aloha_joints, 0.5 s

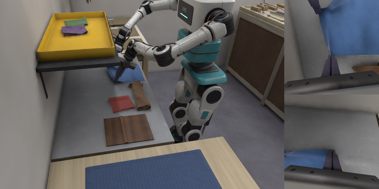R joints 67 53 -93 98 -132 51 -118, 563 -268 40, 48 5 -87, -2 -100 -7, 2. L joints 65 5 -93 81 38 -71 -8, 536 -62 39, 48 -10 -87, -88 1 -48, 2. Torso joints 403. Base. Camera 657 1172 756, -19 -80 -56, -97 22 1
[1.142, 0.091, -1.622, 1.406, 0.667, -1.234, -0.132, 0.02, 1.176, 0.930, -1.628, 1.711, -2.302, 0.895, -2.052, 0.02, 0.403, 0.000, 0.000, 0.000]

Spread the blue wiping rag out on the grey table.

[1.128, 0.082, -1.629, 1.367, 0.650, -1.203, -0.137, 0.00, 1.158, 0.913, -1.629, 1.670, -2.316, 0.859, -2.053, 0.01, 0.403, 0.000, 0.000, 0.000]
